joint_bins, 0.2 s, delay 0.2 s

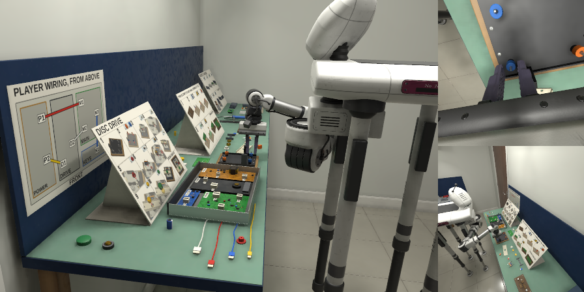R joints 117 90 -67 130 -75 107 -79, 446 -277 867, 1 0 -100, 100 7 1, 22. Torso joints 481. Base. Camera 285 1098 1312, 20 -93 -30, -97 -22 2

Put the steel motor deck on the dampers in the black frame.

124 152 125 119 142 114 126 50 129 128 128 128
